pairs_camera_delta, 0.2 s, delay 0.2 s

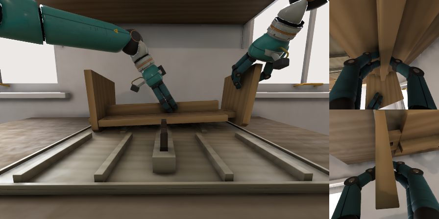R 251 -85 442, -13 61 78, -99 -13 -6, 14, tips 0 -16 145, 12 15 146, -12 15 146. L 24 -14 479, 53 80 27, -1 -31 95, 13, tips 0 15 144, 12 -16 146, -12 -14 146. Base. Head 0 8. Camera 137, 0 -99 -14

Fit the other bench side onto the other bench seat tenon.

R: position x=-13 y=-1 z=-2 rotation rx=+0.2 ry=+0.5 rz=-2.6 grip=-14 thumb thumb_x=+0 thumb_y=+21 thumb_z=-10 index index_x=+0 index_y=-17 index_z=-7 middle middle_x=+0 middle_y=-20 middle_z=-10 | L: position x=+0 y=-4 z=-2 rotation rx=+0.3 ry=+0.0 rz=-0.1 grip=-13 thumb thumb_x=+0 thumb_y=-20 thumb_z=-10 index index_x=+0 index_y=+17 index_z=-7 middle middle_x=+0 middle_y=+15 middle_z=-6 | base forward=+0 left=+0 turn_left=+0.0
